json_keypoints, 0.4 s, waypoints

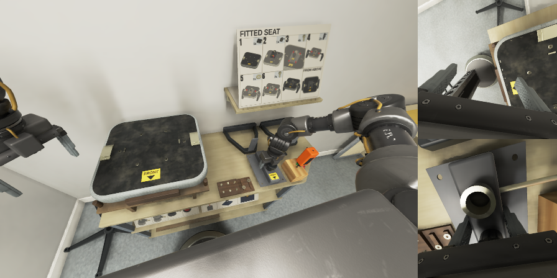R 423 -436 53, 0 0 -100, -6 -100 0, 54. L 380 311 453, -12 13 -99, 81 -56 -17, 110. Base. Head -15 50. Camera 127 -23 754, 62 -16 -77, -26 -97 0
{"right": {"points": [422.9, -436.5, 172.6, 425.0, -399.2, 52.7, 420.8, -473.0, 52.5]}, "left": {"points": [394.2, 295.7, 571.2, 433.1, 274.6, 442.1, 327.6, 347.5, 463.9]}, "base": [0.0, 0.0, 0.000], "head": [-0.262, 0.872]}

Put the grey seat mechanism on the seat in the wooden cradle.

{"right": {"points": [425.3, -419.6, 257.9, 427.6, -387.5, 138.0, 423.0, -451.2, 137.9]}, "left": {"points": [392.1, 298.3, 571.2, 431.2, 276.9, 442.2, 325.7, 349.8, 463.6]}, "base": [-0.1, 0.0, 0.000]}
